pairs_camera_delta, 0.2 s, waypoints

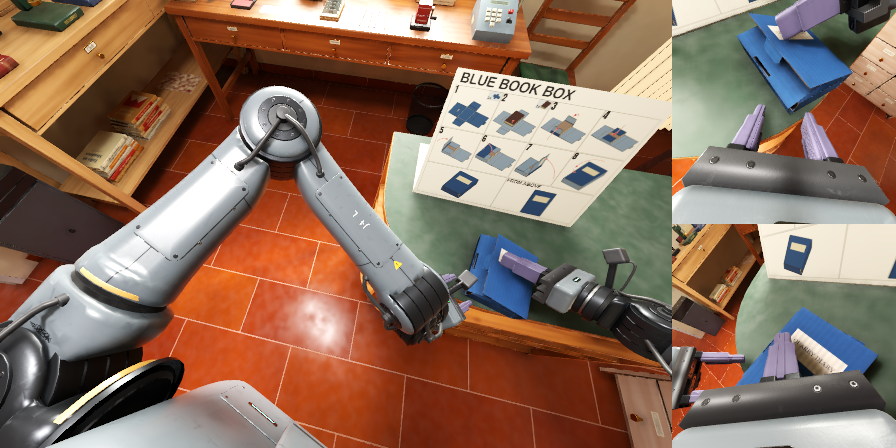R 382 81 520, -49 -39 78, 87 -23 43, 0. L 273 154 536, 73 0 69, 37 85 -39, 52. Base. Camera 1419, 0 -42 -91

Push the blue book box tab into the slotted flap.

R: position x=+0 y=+0 z=+0 grip=+1 | L: position x=-17 y=-21 z=+10 rotation rx=+0.0 ry=-0.1 rz=+0.0 grip=-40
